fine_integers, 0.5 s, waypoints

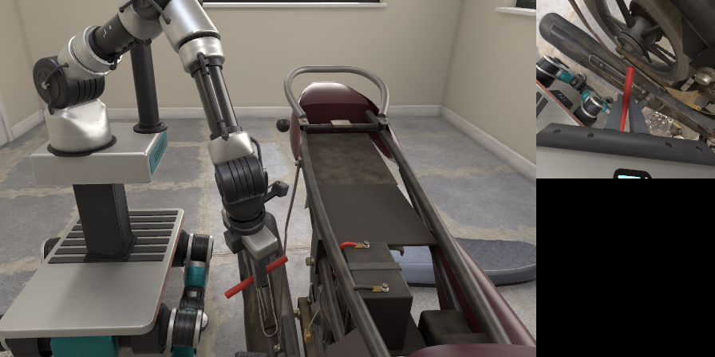R 297 420 589, -27 10 -96, 84 52 -18, 14. Camera 988 416 1145, -90 3 -43, 4 100 0
29717,41985,58901,-14180,-24790,706,1419

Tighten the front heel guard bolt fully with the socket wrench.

29270,42259,58880,-26758,-11501,3245,0
